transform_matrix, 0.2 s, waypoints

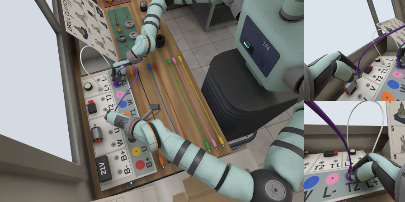R 618 -154 46, 38 58 -72, 85 -52 3, 0, tips 14 31 104, 13 49 106, 6 38 52. L 655 42 146, 16 -55 -82, -83 37 -41, 2, tips 13 -29 104, 14 -49 106, 6 -38 53. Base. Camera 589 328 746, -11 -44 -89, -95 30 -3
right matrix: 0.358 0.852 0.381 0.618 0.629 -0.522 0.576 -0.154 0.690 0.034 -0.723 0.046; gripper: 0.000; thumb: 0.014 0.031 0.104; index: 0.013 0.049 0.106; middle: 0.006 0.038 0.052
left matrix: -0.528 -0.834 0.158 0.655 -0.748 0.368 -0.553 0.042 0.403 -0.410 -0.818 0.146; gripper: 0.002; thumb: 0.013 -0.029 0.104; index: 0.014 -0.049 0.106; middle: 0.006 -0.038 0.053
base: 0.000 0.000 0.000

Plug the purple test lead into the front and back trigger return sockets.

right matrix: 0.358 0.853 0.379 0.618 0.629 -0.520 0.577 -0.154 0.690 0.032 -0.724 0.045; thumb: 0.016 0.057 0.091; index: 0.019 0.019 0.090; middle: 0.006 0.037 0.052
left matrix: -0.391 -0.908 0.148 0.658 -0.781 0.242 -0.576 0.039 0.487 -0.341 -0.804 0.151; gripper: 0.000; thumb: 0.014 -0.036 0.102; index: 0.015 -0.042 0.103; middle: 0.006 -0.037 0.055
base: 0.000 0.001 0.000
